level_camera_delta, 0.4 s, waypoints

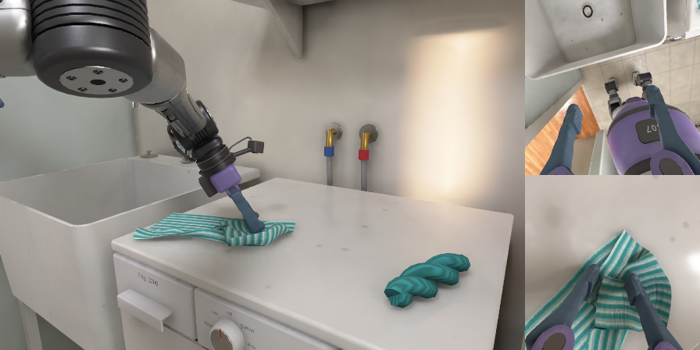R -26 252 654, 46 88 8, 21 -2 -98, 42. L -564 21 743, 0 100 0, 81 0 -59, 100. Camera 273, -1 24 97, 100 2 0

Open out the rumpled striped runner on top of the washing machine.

R504502481500499500489 L500500500
